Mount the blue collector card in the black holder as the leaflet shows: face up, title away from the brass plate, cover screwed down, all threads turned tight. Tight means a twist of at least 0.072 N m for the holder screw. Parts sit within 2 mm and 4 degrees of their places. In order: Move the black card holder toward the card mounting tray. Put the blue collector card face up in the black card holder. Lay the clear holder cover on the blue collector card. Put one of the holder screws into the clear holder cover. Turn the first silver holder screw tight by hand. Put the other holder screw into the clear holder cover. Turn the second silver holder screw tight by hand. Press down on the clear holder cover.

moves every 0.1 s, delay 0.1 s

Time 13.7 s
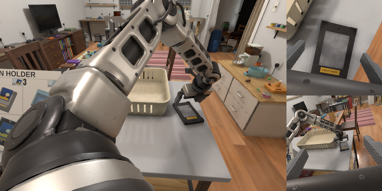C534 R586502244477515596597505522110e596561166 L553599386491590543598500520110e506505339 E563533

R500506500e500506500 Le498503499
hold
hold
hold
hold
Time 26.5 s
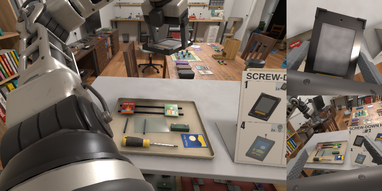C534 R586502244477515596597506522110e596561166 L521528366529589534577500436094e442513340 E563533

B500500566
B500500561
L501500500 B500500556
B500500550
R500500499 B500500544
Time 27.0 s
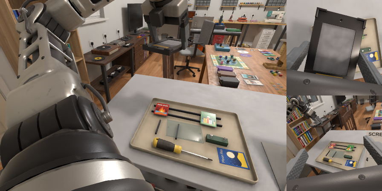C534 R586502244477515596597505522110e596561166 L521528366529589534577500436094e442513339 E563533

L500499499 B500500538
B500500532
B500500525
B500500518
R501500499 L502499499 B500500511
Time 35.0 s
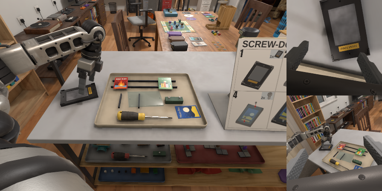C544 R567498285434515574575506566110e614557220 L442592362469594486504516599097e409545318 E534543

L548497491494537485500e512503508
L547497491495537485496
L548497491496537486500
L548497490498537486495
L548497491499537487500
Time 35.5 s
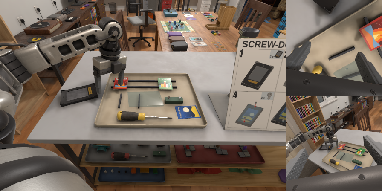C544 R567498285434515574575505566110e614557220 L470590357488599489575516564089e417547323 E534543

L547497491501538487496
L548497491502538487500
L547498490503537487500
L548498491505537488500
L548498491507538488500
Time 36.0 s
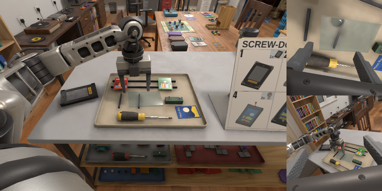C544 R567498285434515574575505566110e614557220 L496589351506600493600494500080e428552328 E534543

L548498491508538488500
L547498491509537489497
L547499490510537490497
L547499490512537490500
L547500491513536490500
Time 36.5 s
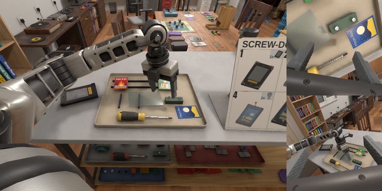C544 R567498285434515574575505566110e614557220 L522588346523597498572481433077e442555331 E534543

L545502492514535490500
L538504493514532491500
L529505494512527492500
L519505496509519495500
L510506499506512497500
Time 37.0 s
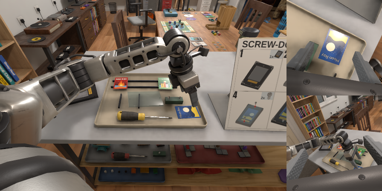C544 R567498285434515574575505566110e614557220 L542589342538593502522493403077e453558331 E534543

hold
L500502500501501499500
L500500499
hold
L500500500
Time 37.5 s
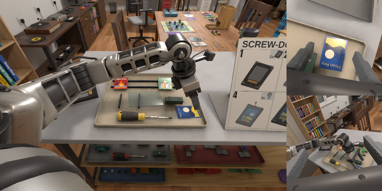C544 R567498285434515574575505566110e614557220 L546591342542591503506500400077e454559331 E534543

L501503500
L501508499
L503516497
L504522497
L503524497
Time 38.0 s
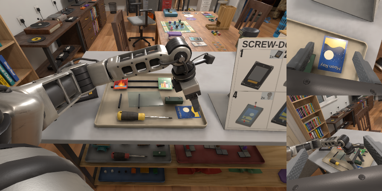C544 R567498285434515574575505566110e614557220 L547594341542591503506500400077e454560330 E534543

L502522499
L501518499
L500512500
L500507500
L500504500
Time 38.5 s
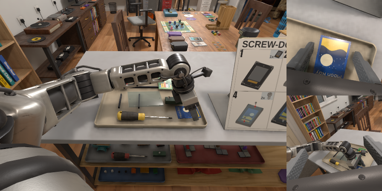C544 R567498285434515574575505566110e614557220 L548605340542591503506500400077e454564328 E534543

L500502500500500500492
hold
hold
hold
L500502500500500501460
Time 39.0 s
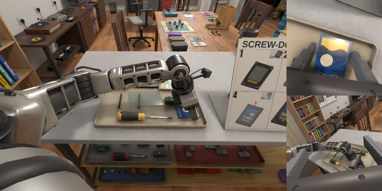C544 R567498285434515574575505566110e614557220 L548605340543590503506500400069e454565328 E534543

L500502500500500501460
L500502500500500500490
L500502500500500500490
L500502500500500500490
hold
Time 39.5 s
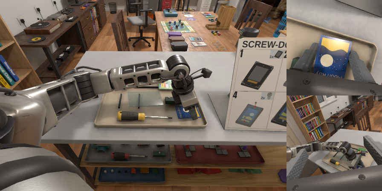C544 R567498285434515574575505566110e614557220 L548605340542591503506500400062e454565328 E534543

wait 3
L500497500
L500491500
L500479501
L495471502
L478472505
L459480509499499501500
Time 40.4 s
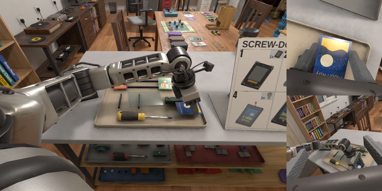C544 R567498285434515574575505566110e614557220 L547597341542591503506500400062e454562330 E534543

L449487512499497501500
L445492512499497501500
L444495512498496502500
L444496513498496502500
L444497513499496502500
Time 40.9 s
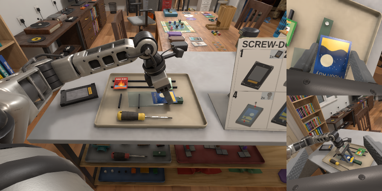C544 R567498285434515574575505566110e614557220 L521590346541591504511499401062e430555327 E534543

L444498512499495502500
L444499512499495502500
L444500513499495501500
L444500513499495501500
L444501513499495502500
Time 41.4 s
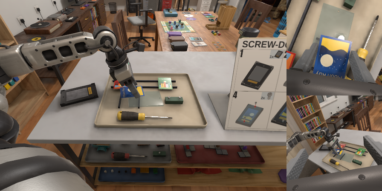C544 R567498285434515574575506566110e614557220 L491589353538592506520498402062e406542316 E534543

L444501513499496502500
L443502513499495501500
L443503513499495501500
L444505513499495502500
L446507513499495502500
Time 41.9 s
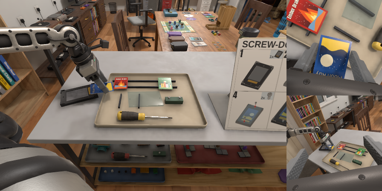C544 R567498285434515574575505566110e614557220 L460590360535593507529497404062e394524303 E534543

L448508512499495502500
L455509510500496501500
L465510508500497501500
L478509505500497501500
L489508502
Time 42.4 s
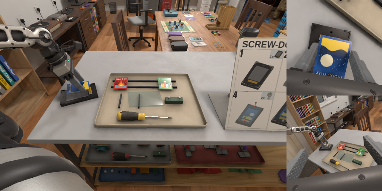C544 R567498285434515574575505566110e614557220 L435595366533594509536496407062e392518298 E534543

L496505501500499501500
hold
hold
hold
L500503499
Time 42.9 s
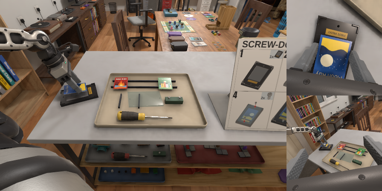C544 R567498285434515574575505566110e614557220 L432597367531595509538496408062e392518298 E534543

L499507498
L499510498500501499500
L500511498
L500509499
L500507500
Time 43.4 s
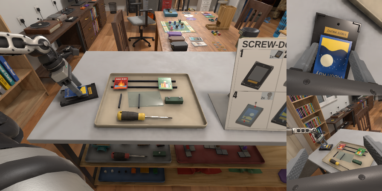C544 R567498285434515574575505566110e614557220 L431601366532594509538496407062e392519299 E534543

L500504501
L500503501
L500501501
L501500502
L501500502
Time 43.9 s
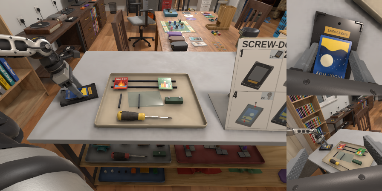C544 R567498285434515574575505566110e614557220 L431603366532594509538496407062e392520299 E534543

L501500502
L501500502
L501500501500500500511
hold
hold
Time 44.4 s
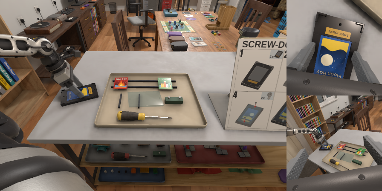C544 R567498285434515574575505566110e614557220 L432603367532594509538496407073e392521300 E534543

L500500500
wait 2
L500498500
L500495500
L500488500
L500482500
L500477500e497496494
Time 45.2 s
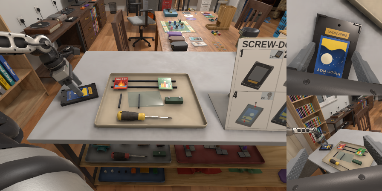C544 R567498285434515574575505566110e614557220 L432599367532594509538496407073e392520299 E534543

L500475500
L499480500
L500487500
L501494500
hold
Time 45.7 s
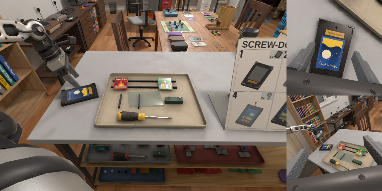C544 R567498285434515574575505566110e614557220 L432590367532594509538496407073e391518297 E534543

hold
L504500499
L510499499500501500506
L520498497500502500500
L529497496500503500506
L539496494501504500500
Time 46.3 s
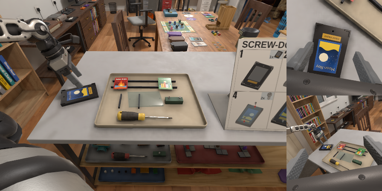C544 R567498285434515574575505566110e614557220 L436589366532594509536496407079e391518297 E534543

L546495493501505500507
L550495492501505500500
L552496493501505500506
L553496493501505499500
L553496492501504499500
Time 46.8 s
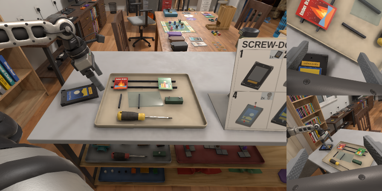C544 R567498285434515574575505566110e614557220 L458587363532594508529498404098e395527305 E534543

L553497492502504500500
L553498493502505500500
L552499493501505499500
L549501493501505499503
L541504493501504500500
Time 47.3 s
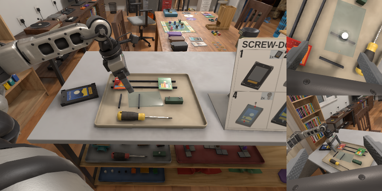C544 R567498285434515574575505566110e614557220 L489585359534594507520500402098e409545318 E534543

L533507495501504500500
L521507497
L510507498
L503505499
L501502500500501500500
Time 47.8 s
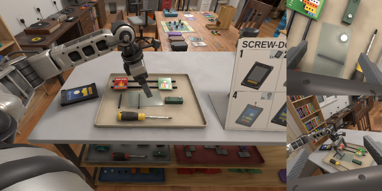C544 R567498285434515574575505566110e614557220 L505588356534594506515501401101e421552324 E534543

hold
L500500500
L500501500500500500497
L499504500
L499508500
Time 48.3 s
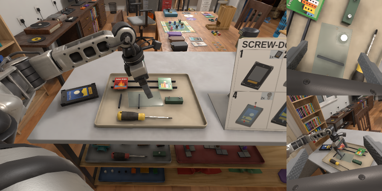C544 R567498285434515574575505566110e614557220 L505589356534594506514501401098e422553324 E534543

L500515500501500499500
L500521500
L499524499
L499522500
L500517500e498501499
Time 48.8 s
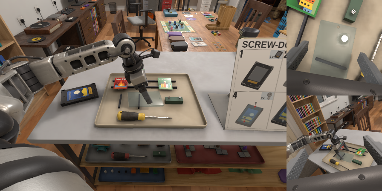C544 R567498285434515574575505566110e614557220 L505597356535593507514502401098e420555323 E534543

L501512499
L500507500
L500504500
hold
hold
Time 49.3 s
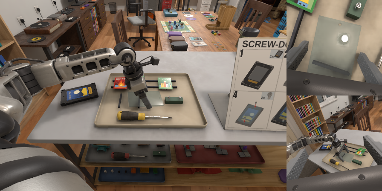C544 R567498285434515574575505566110e614557220 L505603356535593507514502401098e420555322 E534543

L500500500500500500460
L500500500500500500460
L500500500500500500460
L500500500500500500490
L500500500500500500490
L500500500500500500490
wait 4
L500495500
